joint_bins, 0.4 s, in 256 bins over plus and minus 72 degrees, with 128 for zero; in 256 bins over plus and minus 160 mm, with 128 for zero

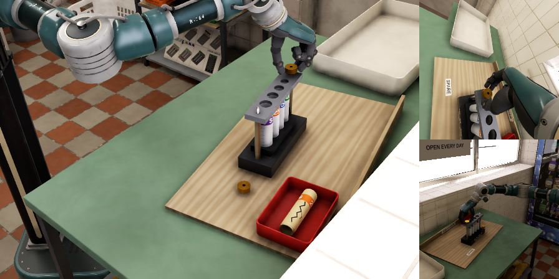R joints 80 48 -72 74 78 -63 4, 688 -242 181, -2 -1 -100, 93 36 -2, 28, tips 15 25 124, 24 69 125, 7 69 125, -10 40 65, -21 39 58. Torso joints 692. Base. Camera 530 -1219 748, -3 79 -61, 100 -1 -5

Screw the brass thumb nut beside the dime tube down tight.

127 118 138 99 158 110 56 52 128 131 127 127 126 128 128 126 127 128 128 127 128 128 127 129 128 128 128
